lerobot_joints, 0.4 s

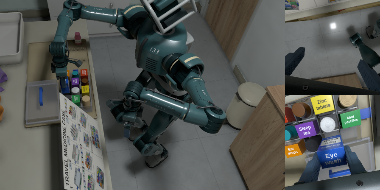R joints 102 33 -95 90 -80 91 82, 497 -139 955, 0 0 -100, 42 91 0, 47. L joints 124 62 -106 116 111 -97 7, 381 268 1022, 0 0 -100, -72 -69 0, 110. Torso joints 326. Base. Camera 783 780 2008, -42 -48 -77, -82 57 9
{"right_j1.pos": 101.5, "right_j2.pos": 32.7, "right_j3.pos": -95.1, "right_j4.pos": 89.9, "right_j5.pos": -80.2, "right_j6.pos": 91.0, "right_j7.pos": 81.7, "right_grip.pos": 43, "left_j1.pos": 124.4, "left_j2.pos": 62.1, "left_j3.pos": -105.7, "left_j4.pos": 116.0, "left_j5.pos": 110.6, "left_j6.pos": -96.7, "left_j7.pos": 6.7, "left_grip.pos": 100, "t1.pos": 326.2, "forward.pos": 0.0, "left.pos": 0.0, "turn_left.pos": 0.0}

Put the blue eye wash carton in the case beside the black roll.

{"right_j1.pos": 97.3, "right_j2.pos": 33.1, "right_j3.pos": -97.2, "right_j4.pos": 91.3, "right_j5.pos": -84.3, "right_j6.pos": 86.7, "right_j7.pos": 82.5, "right_grip.pos": 40, "left_j1.pos": 124.4, "left_j2.pos": 62.1, "left_j3.pos": -105.7, "left_j4.pos": 116.0, "left_j5.pos": 110.6, "left_j6.pos": -96.7, "left_j7.pos": 6.7, "left_grip.pos": 100, "t1.pos": 326.2, "forward.pos": 0.0, "left.pos": 0.0, "turn_left.pos": 0.0}
